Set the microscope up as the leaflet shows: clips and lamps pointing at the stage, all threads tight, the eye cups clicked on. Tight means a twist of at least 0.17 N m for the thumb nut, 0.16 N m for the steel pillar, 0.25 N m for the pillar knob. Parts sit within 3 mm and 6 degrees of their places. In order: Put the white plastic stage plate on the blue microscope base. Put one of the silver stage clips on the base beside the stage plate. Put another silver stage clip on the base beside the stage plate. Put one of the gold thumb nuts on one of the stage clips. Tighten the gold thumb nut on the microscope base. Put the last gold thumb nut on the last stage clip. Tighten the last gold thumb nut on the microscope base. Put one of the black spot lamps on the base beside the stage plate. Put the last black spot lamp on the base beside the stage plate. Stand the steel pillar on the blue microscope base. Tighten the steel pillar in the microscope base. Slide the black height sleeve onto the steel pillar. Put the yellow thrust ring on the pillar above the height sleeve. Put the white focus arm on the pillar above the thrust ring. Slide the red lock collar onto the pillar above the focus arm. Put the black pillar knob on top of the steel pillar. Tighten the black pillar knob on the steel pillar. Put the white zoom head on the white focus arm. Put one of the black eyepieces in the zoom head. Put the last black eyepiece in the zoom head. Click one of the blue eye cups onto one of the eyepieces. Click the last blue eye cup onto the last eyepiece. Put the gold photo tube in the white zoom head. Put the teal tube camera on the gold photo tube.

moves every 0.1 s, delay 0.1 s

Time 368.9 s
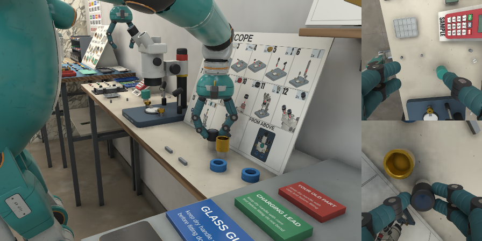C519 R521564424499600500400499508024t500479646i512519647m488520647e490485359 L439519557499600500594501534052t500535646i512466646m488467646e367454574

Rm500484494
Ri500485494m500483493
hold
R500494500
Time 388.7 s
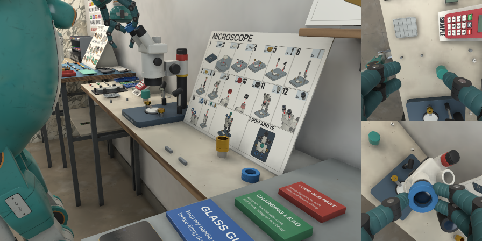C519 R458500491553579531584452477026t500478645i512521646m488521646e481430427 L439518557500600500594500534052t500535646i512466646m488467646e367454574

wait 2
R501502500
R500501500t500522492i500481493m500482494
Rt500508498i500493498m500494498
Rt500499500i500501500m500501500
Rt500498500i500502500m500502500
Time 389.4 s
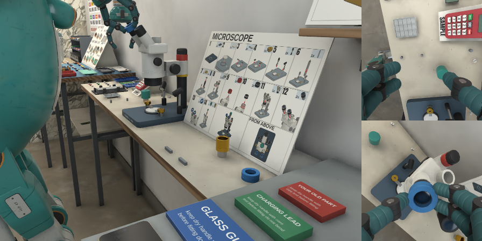C519 R458500491553579531585452477028t500477645i512522646m488522646e481430427 L439518557499600500594501534052t500535646i512466646m488467646e367454574

Rt500497500i500503500m500503500
Rt500496500i500504500m500503500
Rt500489500i500511500m500511500
Rt500491500
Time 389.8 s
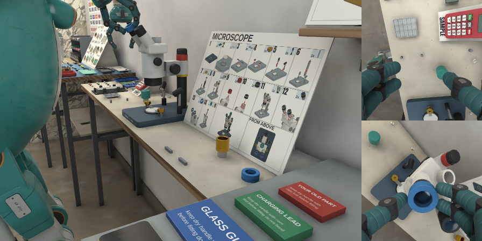C519 R458501491553579531585452477036t500473645i512526647m488525647e481431427 L440518557499600500594501534052t500535646i512466646m488467646e367454574

Ri500507500m500507500
hold
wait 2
R496493497
R493486493500502500500t500501500i500499500m500499500
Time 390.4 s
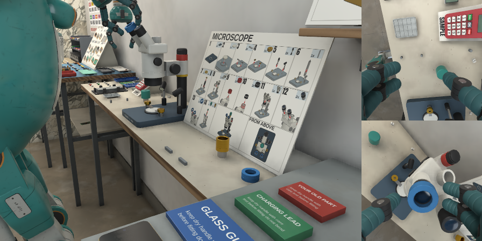C519 R458500491553579531585452477052t500465645i512534647m488533647e481431427 L439518557499600500594500534052t500535646i512466646m488467646e367454574

R502483483500510502500m500500499
R514484473500519505500m500500499e503488479
R527486464499527507500m500501500
R535488458499533508500
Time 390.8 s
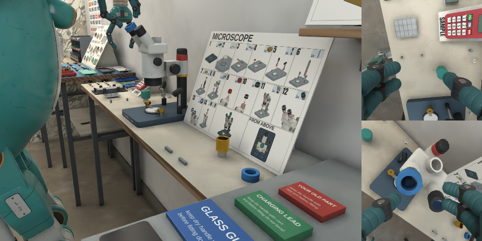C519 R459494483554581523582455465051t500466645i512533647m488533646e481426422 L439518557499600500594501534052t500535646i512466646m488467646e367454574

R538492455499536508500t500500501m500500501
R539497455499537508500
R538507456500536508500
R537517457501535508500e511513459
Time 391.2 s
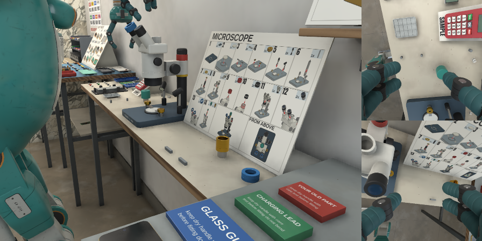C519 R475490463548587494558463427051t500466646i512533647m488534647e487426404 L439518557500600500594500534052t500535646i512466646m488467646e367454574

R534526459502533507500e509516461
R532533462504532506500e508521463
R531537464504530505500
R531538463504529504500
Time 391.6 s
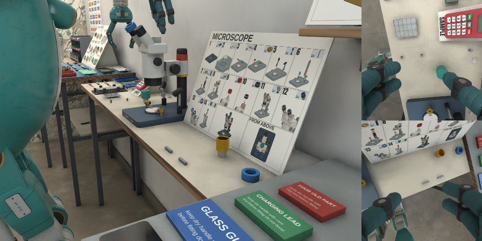C519 R491501445529593477517472406051t500466646i512533647m488533647e491434386 L440518557500600500594500534052t500535646i512466646m488467646e367454574

R531538463505529503500
R530538464506529503500
R530538463506530502500
R530538463506530501500
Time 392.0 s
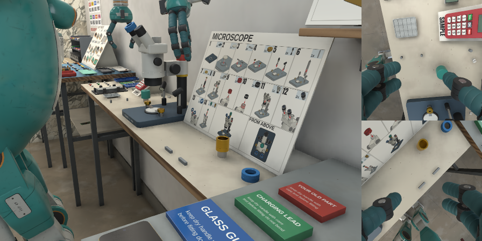C519 R504518429512596475475479405051t500466646i512533647m488533647e492444370 L439518557499600500594500534052t500535646i512466646m488467646e367454574

R530538462507529501500e493514472
R530538462507529500500e492512475
R529537463507529499500
R529537463507529498500
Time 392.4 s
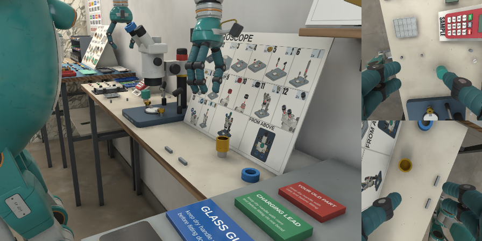C519 R518536412500598482436486425051t500466646i512533647m488533647e490452358 L439519557499600500594501534052t500535646i512466646m488467646e367454574

R529539462506529497500 L500502500500500500500
R529537463506529496500
R526534466506527497500
R522529471505523497500
